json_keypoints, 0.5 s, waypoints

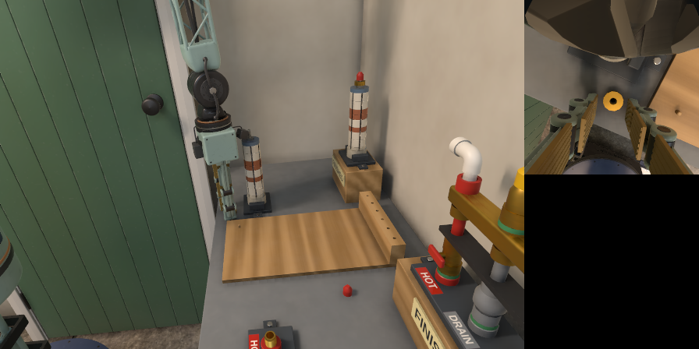R 631 220 26, 0 0 -100, 29 -96 0, 42. Base. Camera 737 -580 534, 0 89 -46, 100 -5 -9
{"arm": {"points": [631.0, 219.8, 145.7, 622.2, 249.8, 25.7, 640.0, 190.3, 25.6]}, "base": [0.0, 0.0, 0.000]}

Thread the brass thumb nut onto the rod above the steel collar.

{"arm": {"points": [630.8, 219.7, 145.6, 624.9, 240.6, 25.7, 637.3, 199.3, 25.6]}, "base": [0.0, 0.1, 0.000]}
